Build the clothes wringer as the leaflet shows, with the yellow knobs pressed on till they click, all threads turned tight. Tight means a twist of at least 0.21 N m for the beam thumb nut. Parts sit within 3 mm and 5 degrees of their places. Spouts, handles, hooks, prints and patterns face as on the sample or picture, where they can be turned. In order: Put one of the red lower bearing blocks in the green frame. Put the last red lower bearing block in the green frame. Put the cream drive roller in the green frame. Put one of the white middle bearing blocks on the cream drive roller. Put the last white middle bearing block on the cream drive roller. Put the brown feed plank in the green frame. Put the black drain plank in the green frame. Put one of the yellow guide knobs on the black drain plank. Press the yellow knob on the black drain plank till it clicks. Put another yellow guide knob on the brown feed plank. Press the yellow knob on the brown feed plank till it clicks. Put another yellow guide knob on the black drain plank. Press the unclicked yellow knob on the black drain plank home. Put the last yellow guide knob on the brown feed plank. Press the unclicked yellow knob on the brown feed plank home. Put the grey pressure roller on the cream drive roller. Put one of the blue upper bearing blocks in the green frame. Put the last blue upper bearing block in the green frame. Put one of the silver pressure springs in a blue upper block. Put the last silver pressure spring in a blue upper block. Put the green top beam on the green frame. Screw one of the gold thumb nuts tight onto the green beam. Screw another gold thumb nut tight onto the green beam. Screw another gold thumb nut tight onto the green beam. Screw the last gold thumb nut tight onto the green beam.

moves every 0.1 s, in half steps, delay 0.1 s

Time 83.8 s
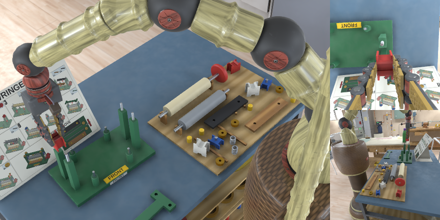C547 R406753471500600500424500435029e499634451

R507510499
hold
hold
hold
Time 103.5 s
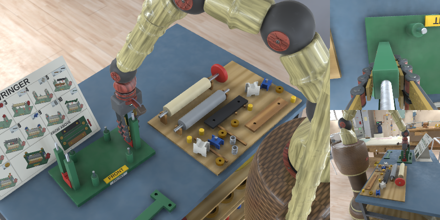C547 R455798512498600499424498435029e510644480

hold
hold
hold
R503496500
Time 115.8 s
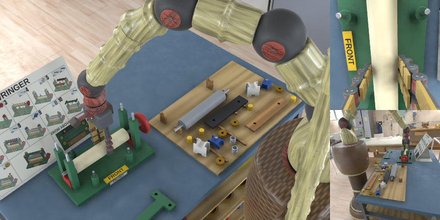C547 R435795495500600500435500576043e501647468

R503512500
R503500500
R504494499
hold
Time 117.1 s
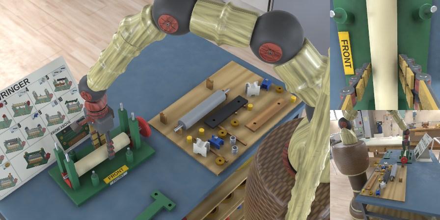C547 R435799495500600500435500576050e500650468

R503464500
R502438499
R502416499
R503398500
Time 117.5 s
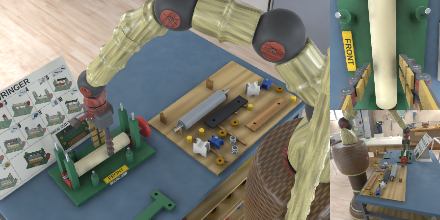C547 R435793494500600500435500576050e502645468

R503390500
R503386500
R508388501499498498500
R538408503499480498500
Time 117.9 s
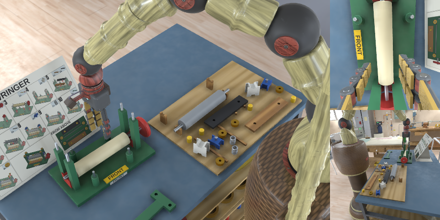C547 R435771494499600500435499576050e509631464

R571434505499460498500
R595472503499444498500
R600498506500436500500
R599518505500432497500
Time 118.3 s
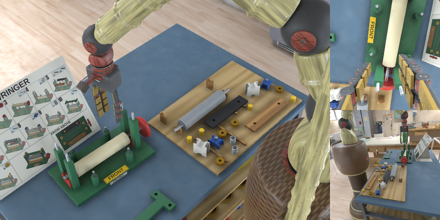C547 R447757495499600500418499557050e521619462

R589520505500432497500
R585520503499432498500
R585518503500432500500
R586518505500432500500
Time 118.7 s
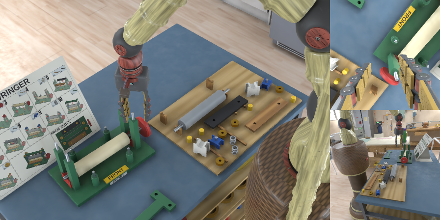C547 R467761496500600500401500510050e529614463

R585518503502434499500
R583518505502434499500
R586518505499432498500
R589520505499432498500
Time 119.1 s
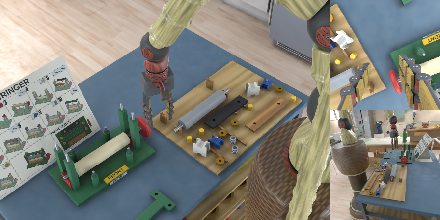C547 R484766497499600500408500462050e537612464

R595524506500432500500
R599532505502436499500
R598542503502444499500
R579560503502462499500
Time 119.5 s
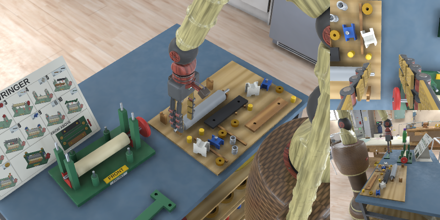C547 R504772499499600500437499423050e544611467

R554574503500480500500
R527566501
R510546500502498499500
R503520500
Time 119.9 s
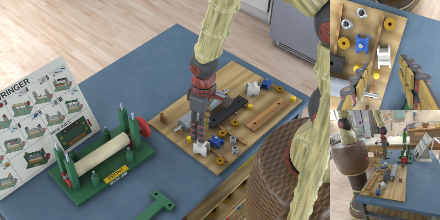C547 R516786499499600499452499412050e542619475

hold
hold
R504498499
hold
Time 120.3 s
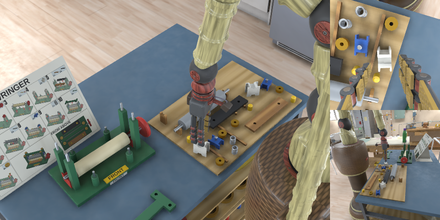C547 R516789499500600500453500412050e541621476

R503500500
R503500500
hold
hold
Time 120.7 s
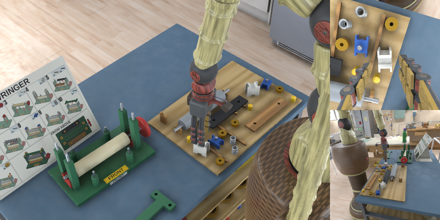C547 R516790499500600500453500412050e540621477

hold
R503512500500500500493
R503528500
R501538502
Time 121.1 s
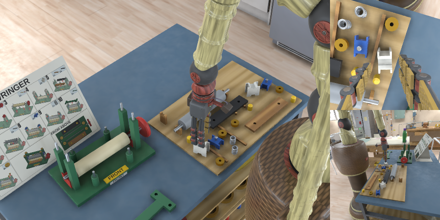C547 R516792499500600500452500412050e540622477

R500536503500502500500
R502528499
R503516497
R504506499
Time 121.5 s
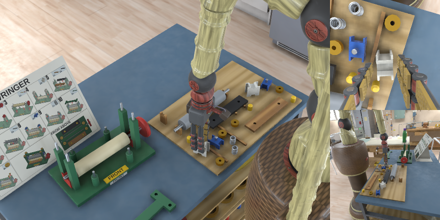C547 R515799499501600500452500412043e535629481

hold
hold
hold
hold
hold
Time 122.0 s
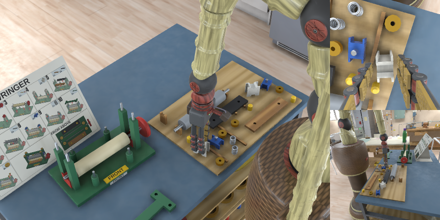C547 R516800499500600500452500412043e535630481

R502494499
Re490496513
hold
hold
hold
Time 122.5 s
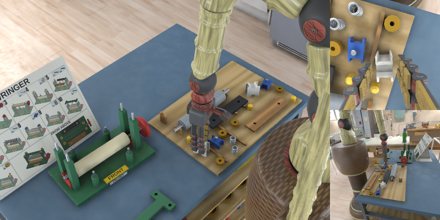C547 R516800499500600500452500412043e534629482

R503498500500500500477
hold
hold
hold
hold
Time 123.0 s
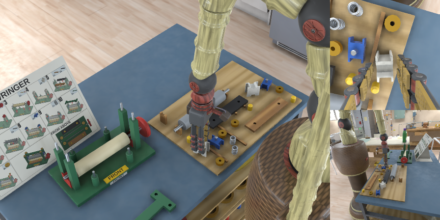C547 R516800499501600500452500412040e534629482

R503496500
hold
hold
hold
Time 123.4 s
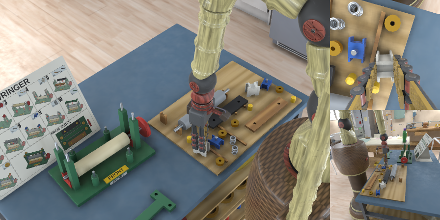C547 R516800499501600500452500412029e534629482

hold
R502494499
R502482499
R499468498
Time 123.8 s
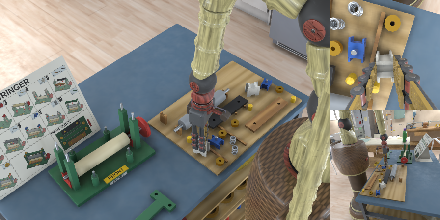C547 R516800499501600500452500412029e534629482

R482448494
R463436489498502501500
R436432485500504500500
R418438478500506500500
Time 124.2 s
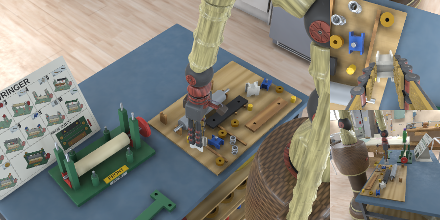C547 R511790498500600500451500413029e537622476

R406444476500508500500
R405450474498510501500
R405452474498510501500
R406452476498510501500
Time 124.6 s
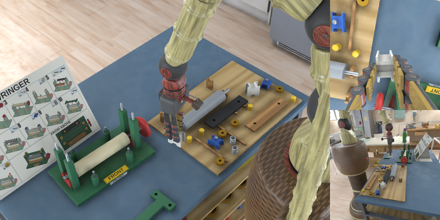C547 R490777492501600501445501416029e532616465

R406450476498510501500
R405450474498512501500
R405450474500512503500
R405450474500512503500
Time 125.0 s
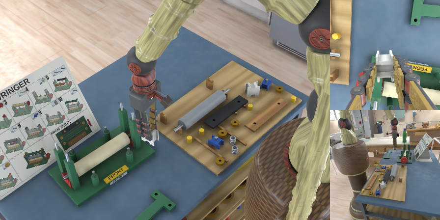C547 R471769488501600500440501420029e528615460

R406452476498512501500
R406450476498512501500
R406450476498512501500
R406450476500512503500
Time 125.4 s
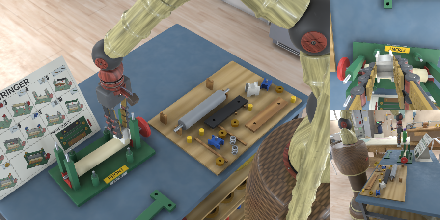C547 R450759482501600500433501426029e521617456

R407450474500510503500
R407450474500510503500
R405452474500508503500
R405462474500508500500
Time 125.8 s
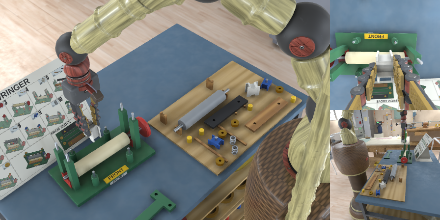C547 R429749477500600500427500432029e514620453

R413494475500506500500
R427530479
R460562489500502503500
R487572497
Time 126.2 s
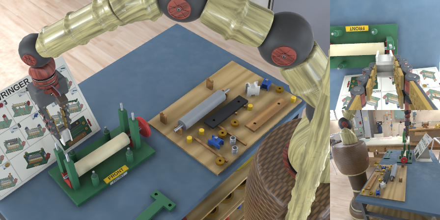C547 R410748471501600500424501435029e502631451

R506562501
R508540501
R507518499
hold
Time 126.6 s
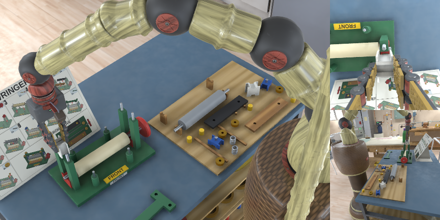C547 R408761471500600500424500435029e498638452

hold
hold
R503502500
R503506500
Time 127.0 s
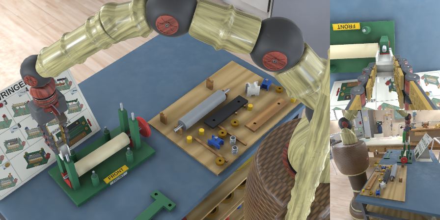C547 R408762471500600500424500435029e497638452

R503508500
R503504500
R503504500
R504504499
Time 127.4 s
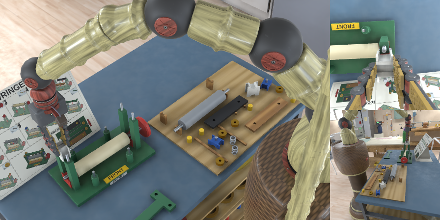C547 R408764471500600500424500435029e497640452

hold
hold
R503494500
hold
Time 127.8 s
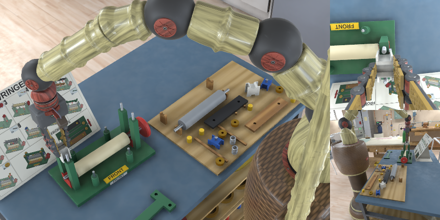C547 R408765471500600500424500435029e496640452

hold
hold
hold
R504494499
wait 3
R504512499
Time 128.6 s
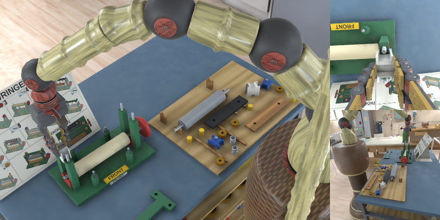C547 R408765471500600500424500435029e496640452

R504530499
R504548499
R503552500
R504556499
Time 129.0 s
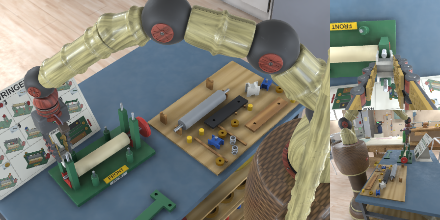C547 R408773471500600500424500435029e495644452

R504554499
R504550499
R504540499
R504528499
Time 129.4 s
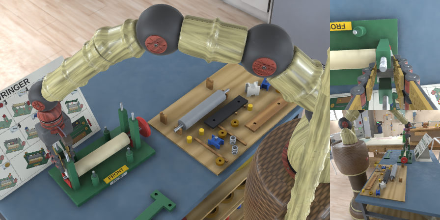C547 R408785471500600500424500435029e491651453

R504516499
R504504499
hold
hold
R504496499500500500515
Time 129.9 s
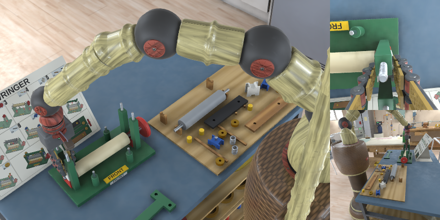C547 R408788471500600500424500435029e490654453

hold
hold
hold
hold
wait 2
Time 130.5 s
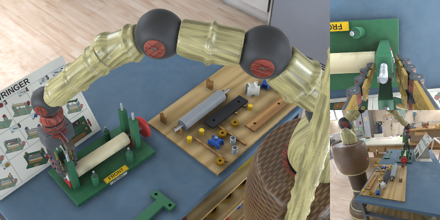C547 R408789471500600500424500435042e490654453

hold
R503488500
R503472500
R503448500
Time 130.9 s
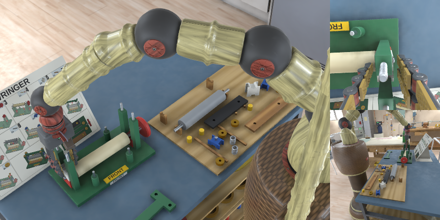C547 R408787471500600500424500435044e491653453

R503422500
R503400500
R503382500
R515382506500498500500
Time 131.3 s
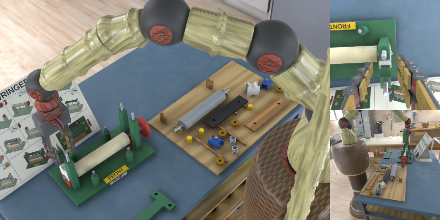C547 R408771471499600500424499435044e494645452

R536390520500496500500
R564422538499492498500
R588464555499488498500
R606500564500486497500
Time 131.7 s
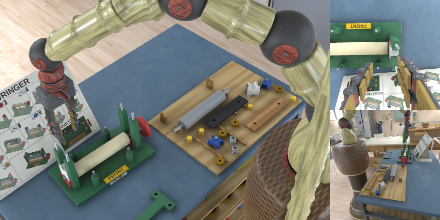C547 R417751476499600500427499432044e504629453

R610514566500484497500
R608518564500484500500
R609520561500482500500
R610518563502480499500
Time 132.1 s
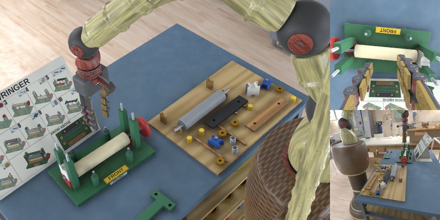C547 R439755490499600499435499424044e516621459

R610516563502480499500
R608518564502480499500
R608518564500478497500
R607518563500476497500
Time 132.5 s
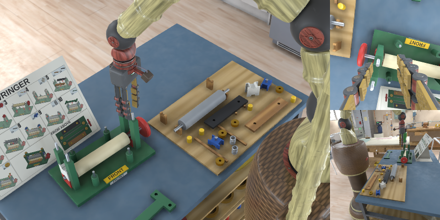C547 R462760504499600500448499415044e527616466

R606518564502476499500
R608518564502478499500
R610518563502478499500
R608518564502476499500
